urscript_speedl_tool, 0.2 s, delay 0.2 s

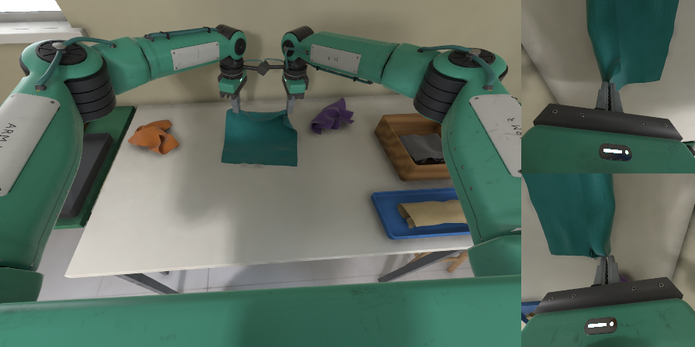R 100 467 629, -1 100 0, -13 0 99, 2. L -82 461 624, 1 100 1, -31 1 -95, 3. Head -3 53. Camera 571, 0 80 60, 100 0 0

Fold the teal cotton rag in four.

speedl(in_tool([0.009, -0.036, 0.003, 0.02, 0.00, -0.03]), a=5) # right
rq_move(249) # right
speedl(in_tool([0.008, 0.030, 0.006, -0.02, 0.01, 0.07]), a=5) # left
rq_move(245) # left
set_head([0.00, 0.00])
